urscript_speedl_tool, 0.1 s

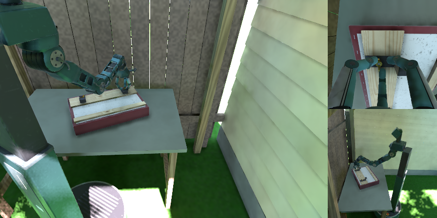R -252 705 1205, 3 100 -4, -3 -4 -100, 27, tips 0 -21 152, 18 11 152, -20 12 153. Base. Camera 819, 3 59 81, 100 -5 0

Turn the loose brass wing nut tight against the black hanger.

speedl(in_tool([-0.001, -0.008, -0.004, 0.03, -0.08, -0.06]), a=5)
rq_move(208)
set_thumb([0.000, 0.000, 0.000])
set_index([0.000, 0.000, 0.000])
set_middle([0.000, 0.000, 0.000])
set_base([0.000, 0.000, 0.00])
